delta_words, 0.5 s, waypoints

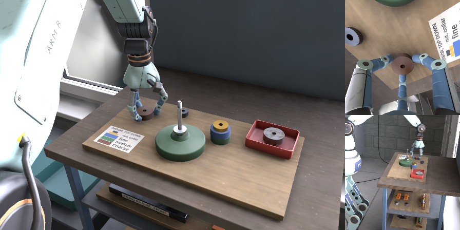R -92 462 721, 0 100 0, -100 0 -3, 48, tips 0 -32 147, 28 16 147, -27 16 147. Base. Camera 494, -2 55 83, 100 3 0

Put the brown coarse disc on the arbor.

R right 1 up 7 near 1 close 18t500515495i481490493m518489493 B500500500
